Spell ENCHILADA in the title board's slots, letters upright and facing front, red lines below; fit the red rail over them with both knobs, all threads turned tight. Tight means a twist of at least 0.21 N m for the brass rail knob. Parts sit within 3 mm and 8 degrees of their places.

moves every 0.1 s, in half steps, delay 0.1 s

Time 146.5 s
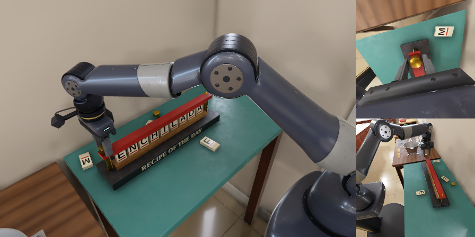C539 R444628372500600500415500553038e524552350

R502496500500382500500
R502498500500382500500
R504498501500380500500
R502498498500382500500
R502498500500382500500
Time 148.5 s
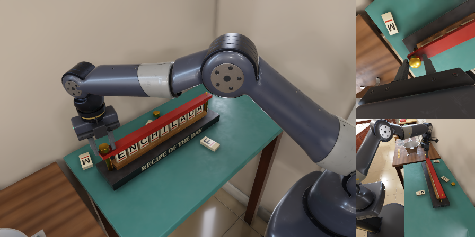C539 R444628372500600500574500567038e524552350

R502498500500432500500
R502498500500474500500
R504498501
R504498501500508500500
R504498501500550500500
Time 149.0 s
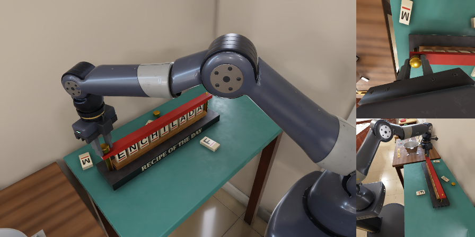C539 R444628372500600500552500586029e524552350

R504498501500594500500
R504498501500616500500
R504498501500620500500
R504498501500620500500
R504498501500618502500
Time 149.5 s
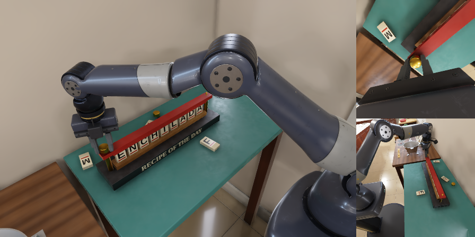C539 R444628372501600500600499503029e524552350

R504498501500620502500
R504498501500618500500
R504498501500620500500
R504498501500618500500
R504498501500618500500
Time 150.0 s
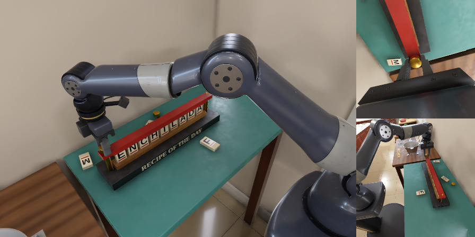C539 R444628372500600500547500412029e524552350

R504498501500620500500
R504498501500620502500
R504498501500618502500
R504498501500618500500
R504498499500620500500
